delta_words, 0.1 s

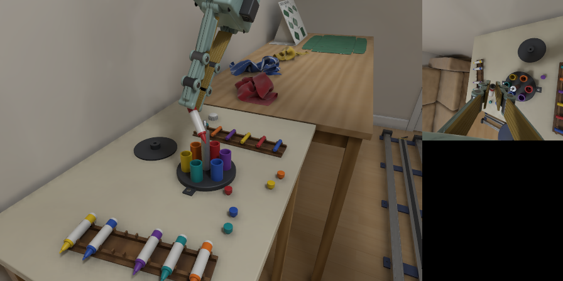R -39 203 518, -36 84 -41, 40 53 75, 16. Camera 407, -1 50 86, 100 2 0

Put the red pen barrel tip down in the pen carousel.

R right 12 up 11 away 18 tipaway 7 ccw 11 tipleft 9 close 8
